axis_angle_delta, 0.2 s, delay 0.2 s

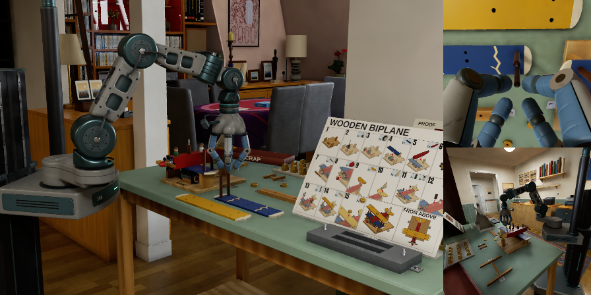R 535 144 110, 0 0 -100, -16 99 0, 25, tips 0 -22 157, 22 0 157, 0 22 157, -22 0 158. Base. Camera 850 -1364 470, -21 96 -20, 98 22 0

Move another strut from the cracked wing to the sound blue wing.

position: -0.1 -0.2 -2.5; gripper: 2.6; thumb: 0.0 0.0 0.0; index: 0.0 0.0 0.0; middle: 0.0 0.0 0.0; ring: 0.0 0.0 -0.1
base: 0.0 0.0 0.0
